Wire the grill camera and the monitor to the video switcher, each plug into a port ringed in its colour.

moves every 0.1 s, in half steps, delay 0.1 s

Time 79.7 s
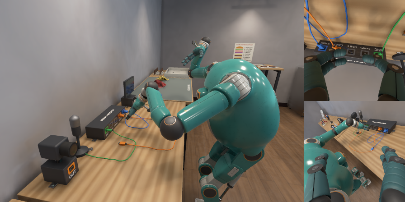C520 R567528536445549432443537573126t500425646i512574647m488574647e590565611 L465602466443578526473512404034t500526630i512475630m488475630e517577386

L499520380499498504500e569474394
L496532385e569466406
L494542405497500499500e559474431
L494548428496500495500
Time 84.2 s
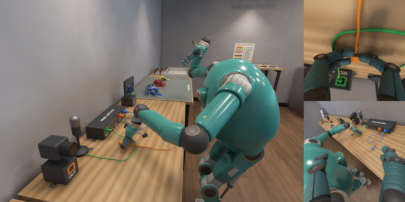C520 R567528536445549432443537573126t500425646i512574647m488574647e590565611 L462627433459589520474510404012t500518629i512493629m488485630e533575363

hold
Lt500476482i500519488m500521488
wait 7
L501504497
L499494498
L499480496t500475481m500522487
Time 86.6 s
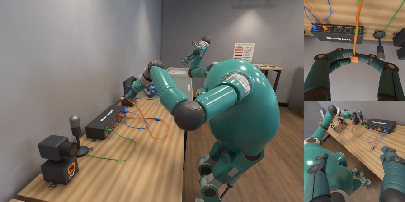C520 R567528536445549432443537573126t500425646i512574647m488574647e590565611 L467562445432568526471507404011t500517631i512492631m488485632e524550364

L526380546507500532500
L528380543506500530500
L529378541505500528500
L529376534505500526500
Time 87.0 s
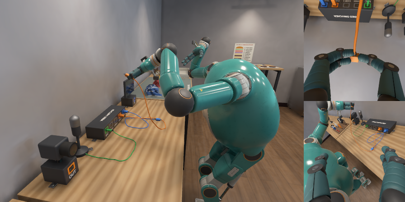C520 R567528536445549432443537573126t500425646i512574647m488574647e590565611 L472535454418549529470505405011t500517631i512493631m488485632e517541374

L526374525503500522500
L523372511504500518500e491430535
L518374490502500512500e504430518
L509376465500500506500e513438502
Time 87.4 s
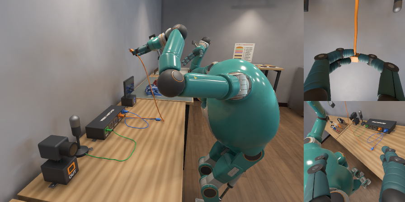C520 R567528536445549432443537573126t500425646i512574647m488574647e590565611 L478506459411535530470503405011t500517631i512493631m488485632e514526382

L499390437e523454481
L493412412e534472457
L485458391
L480506382503500501500
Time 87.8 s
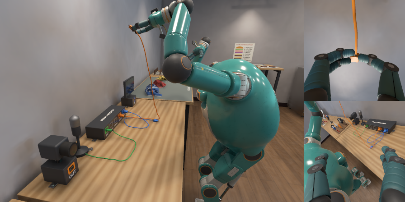C520 R567528536445549432443537573126t500425646i512574647m488574647e590565611 L477485446411534529470503405011t500517631i512493631m488485632e519519378

L483536402e568544404
L488550430e571536418
L489554444e561540437
Re503500501 L491560448e537560460
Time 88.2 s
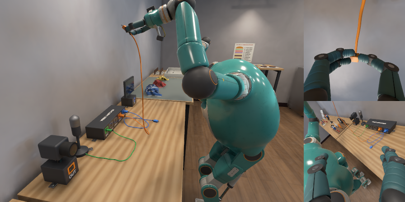C520 R567528536445549432443537573126t500425646i512574647m488574647e590565611 L474492423411533530470504405011t500517631i512493631m488485632e536530355

L491572448499498496500e522576471
L491576448e518582479
L492590446499498492500e516594486
L492606441497498486500e518604492
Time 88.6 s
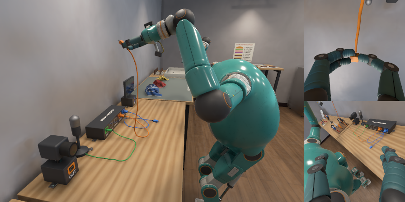C520 R567528536445549432443537573126t500425646i512574647m488574647e590565611 L472506414411534530469503405011t500517631i512493631m488485632e540543351

L492620441495498480500
L492624446496498476500
L494624451495500472500
L495626455493500468500
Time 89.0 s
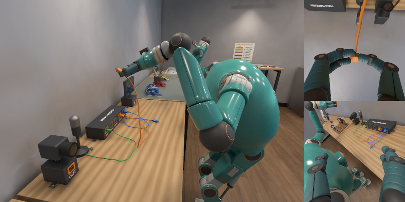C520 R567528536445549432443537573126t500425646i512574647m488574647e590565611 L470534400417549528471506405011t500517631i512493631m488485632e547569349

L494624458493500468500
L493624460493500467500
L491626461493500467500
L488624460493498467500
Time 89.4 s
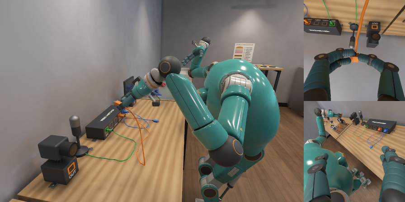C520 R567528536445549432443537573126t500425646i512574647m488574647e590565611 L469559392430566526472507404011t500517631i512493631m488485632e553576349

L486626458493498468500
L481624458495500472500
L473622459496500476500e498522511
L462618458495500479500e483522519
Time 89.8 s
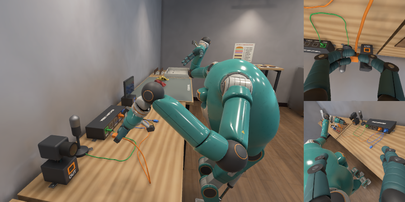C520 R567528536445549432443537573126t500425646i512574647m488574647e590565611 L466588382448582522474509404011t500517631i512493631m488485632e557580349

L443610465497500484500
L421596472499500490500
L410572485498500494500
L411546495
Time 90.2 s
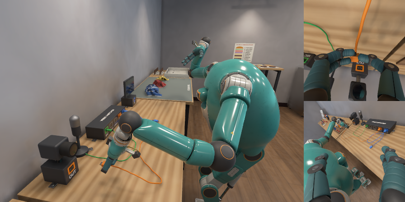C520 R567528536445549432443537573126t500425646i512574647m488574647e590565611 L451614373460589520475511404011t500517631i512493631m488485632e545583357

L426526500
L446514502
L469506502
L488500502t500475481i500520487m500522486
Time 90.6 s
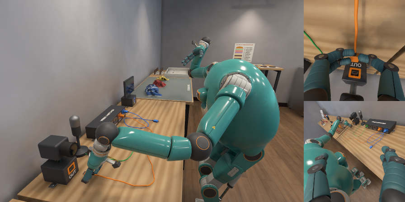C520 R567528536445549432443537573126t500425646i512574647m488574647e590565611 L438620373460590520475510404011t500517631i512493631m488485632e535582364

Lt500478484i500517489m500519488
Lt500480486i500516491m500518490
Li500516490
hold
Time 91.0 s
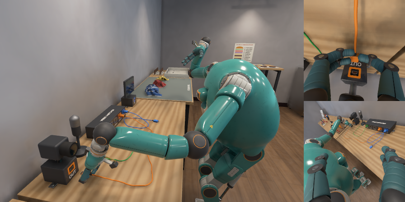C520 R567528536445549432443537573126t500425646i512574647m488574647e590565611 L436620373459589519475510404011t500517631i512492631m488486632e534581365

hold
hold
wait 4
L487488500499500503500
L477478500500498506500
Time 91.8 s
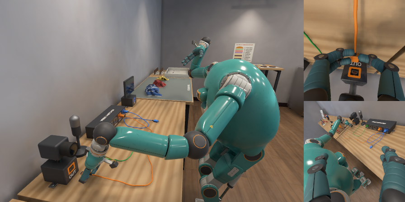C520 R567528536445549432443537573126t500425646i512574647m488574647e590565611 L436620373459589519475509404011t500517631i512492631m488486632e534581365

L475480502499498509500
L478488503499500509500
L480494505t500478485i500517489m500519489
L484498503499498503500t500476483i500519488m500521487
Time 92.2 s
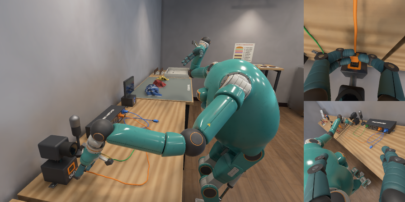C520 R567528536445549432443537573126t500425646i512574647m488574647e590565611 L431616374454587519475508403011t500517631i512492631m488486632e532580366

L486500503t500474481i500521486m500522486
L488500502500500500500t500474479i500521485m500523485
L489500504
L489500504
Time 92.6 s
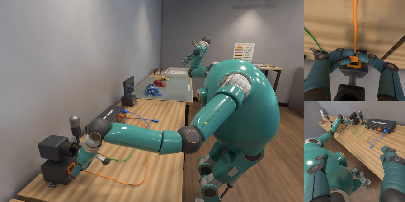C520 R567528536445549432443537573126t500425646i512574647m488574647e590565611 L428616374453587518476507403011t500517631i512493631m488486632e529579368

L488502502
L486500503
L482500504
L480502505
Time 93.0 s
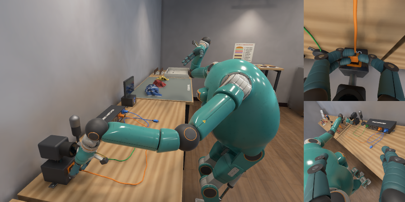C520 R568528536445549432443537573126t500425646i512574647m488574647e590565611 L426616374453587518476507403011t500517631i512492631m488485632e527577370

L479500505
L481500507
L481502507
hold
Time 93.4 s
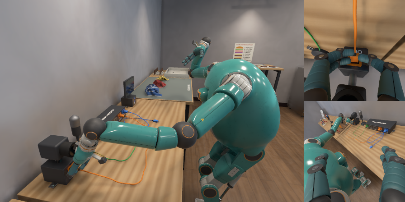C520 R568528536445549432443537573126t500425646i512574647m488574647e590565611 L425616375454587518476507403011t500516631i512492631m488485632e525576372

hold
L489502504
L494500502
L500500500
L503502501
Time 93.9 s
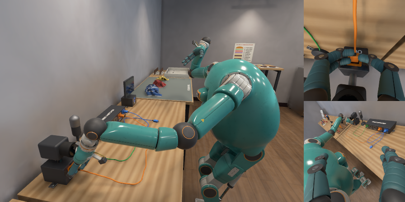C520 R567528536445549432443537573126t500425646i512574647m488574647e590565611 L425616375453587518476507403011t500517631i512492631m488485632e526577371

L503502501
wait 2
L501502502t500474480
Lt500481486i500513491m500516489
L499502503t500496494i500496497m500501495
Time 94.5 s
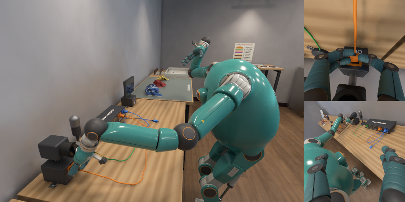C520 R567528536445549432443537573126t500425646i512574647m488574647e590565611 L425616375453586518476507403010t500517631i512492631m488485632e526577371

Lt500508499i500484499m500491498
Lt500511500i500482500m500489498
Lt500511502i500485502m500489501
Lt500505501i500493501m500495501
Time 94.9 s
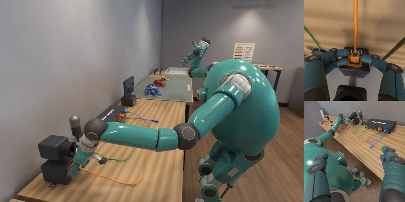C520 R567528536445549432443537573126t500425646i512574647m488574647e590565611 L425616375453587518476507403033t500526630i512476630m488476630e526577371

Lt500501499i500499500
Lt500499499
L499498498
hold
L499500498
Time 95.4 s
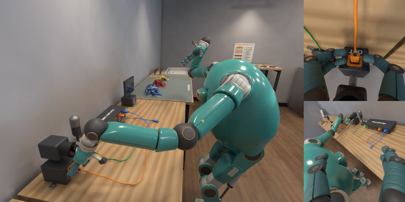C520 R567528536445549432443537573126t500425646i512574647m488574647e590565611 L425616375453587518476507403035t500527629i512475630m488474631e526577371

hold
hold
hold
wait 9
R486508484494498494500t500508500i500492500m500492500 L511490496e511508494
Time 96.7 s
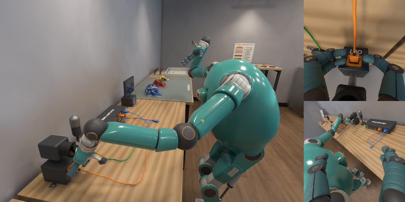C520 R567528536445549432443537573126t500425646i512574647m488574647e590565611 L425616375453587518476507403035t500526629i512475630m488474631e526577371

R472516467489496487500t500512500i500488500m500488500 L523480492501500502500
R468518462488496483500t500511500i500489500m500489500e548500511 L529478492501500504500
R468518462488496483500t500509499i500490499m500490499e606474525 L529476492501500504500
R468520462488496483500t500507500i500489500m500489500e605454523 L530474494501502504500
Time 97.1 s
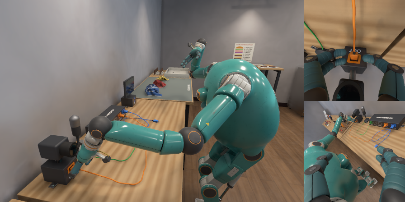C520 R561531529452549427445548568107t500437646i512561647m488561647e594566612 L430612373451585518476507403035t500526629i512475630m488474631e530579367

R464524457486494479500t500506500i500489500m500489500e564446514 L535470492503500508500
R451532443484494472500t500506500i500488500m500488500e518436509 L554460485503500514500
R444538437483494468500t500507500i500489497m500489497e501414504 L568452483501500516500
R456532452486496473500t500507499i500489492m500489492e500416500 L559460486503500514500
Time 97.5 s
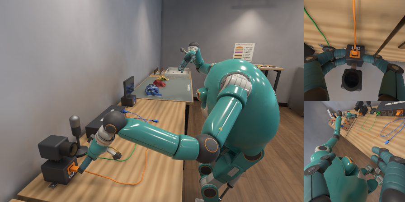C520 R551538516468549419455567558082t500446646i512546646m488546646e608548616 L442603371444580519475506403035t500526629i512475630m488474631e545582356

R468524469493498479500t500508500i500487486m500487486e490430497 L543470489503500509500
R472522474495498480500t500509497i500488487m500488487e477444495 L535480492503500508500
R470522474493498481500t500509493i500489491m500489491e460472495 L535482492503500508500
R469526471495498479500t500509490i500497496m500497496e430512495 L537478491503500508500e522504490
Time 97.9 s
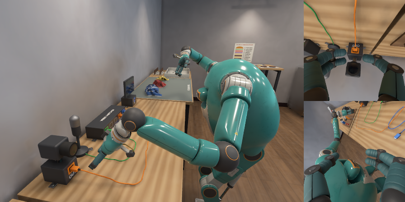C520 R545543510476549416464576555059t500455644i512531633m488531633e605537615 L450597369439576521475506403035t500526629i512475630m488474631e553583352

R462538464496496472500t500513487i500497499m500497499e396550487 L541482490501500504500e537508485
R455546461499496466500t500511490i500497500m500497500e383558475 L542478492499500504500
R451558456503496459500t500509494e386548463 L537482491501500504500
R446566453510496454500t500505499i500499500m500499500e386540453 L530484494
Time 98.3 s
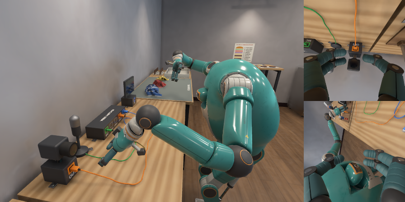C520 R535553501493552415484584552038t500471630i512526631m488526631e579548610 L459592367435573521475506403035t500526629i512475630m488474631e563585348

R443578458515496452500t500502502i500494498m500494498e394536444 L520492495
R445584464522496452500t500496501i500499500m500499500
R448586472527498455500t500501499
R450590479534498458500
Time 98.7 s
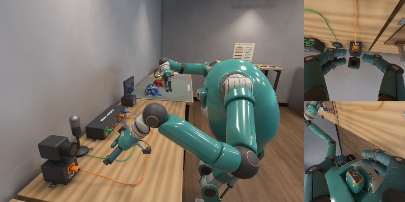C520 R524569494514561422509578562035t500471631i512524630m488524630e561553600 L462591367435573522475506403035t500526629i512475630m488474631e565585348

R454592489540498463500
R454592495544500468500
R454592503547502471500
R457590511549502477500
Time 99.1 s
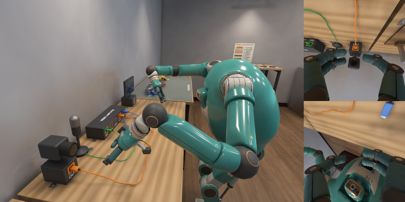C520 R513592492536576446529545584034t500473629i512525630m488525630e542555579 L462591367435573522475506403035t500526629i512475630m488474631e565585348

R458588519551502482500
R459586523554502485500
R464574523550502491500
R469558521541502496500
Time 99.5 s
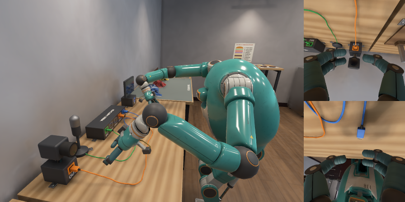C520 R505609497545585474534511594034t500473629i512525630m488525630e534555566 L462591367435573522475506404035t500526629i512475630m488474631e565585348

R479542518532500500500
R486530513522500501500
R490518508511500501500
R496506501504500501500
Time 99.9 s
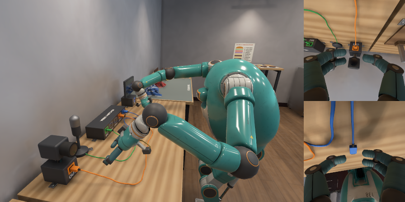C520 R500617501546588492535490593034t500473629i512525630m488525630e530555554 L462591367435573522474506404035t500526629i512475630m488474631e565585348

R500500500
hold
hold
hold
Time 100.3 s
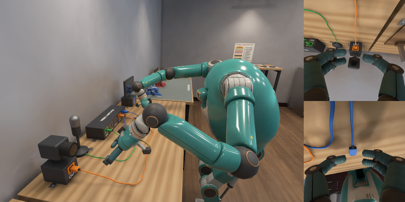C520 R500618501546589493535490593034t500473629i512525630m488525630e530556553 L462591367435573522474506404035t500526629i512475630m488474631e565585348

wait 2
L501502502
hold
L500500500
hold
R500504500
R504512499500502500500
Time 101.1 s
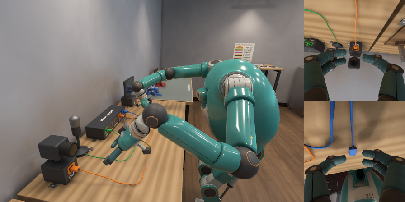C520 R500618501546589493535490593034t500473629i512525630m488525630e530556553 L462591367435573522474506404035t500526629i512475630m488474631e565585348

R508520499
R508524499500504500500
R506524500
R506522498500502500500
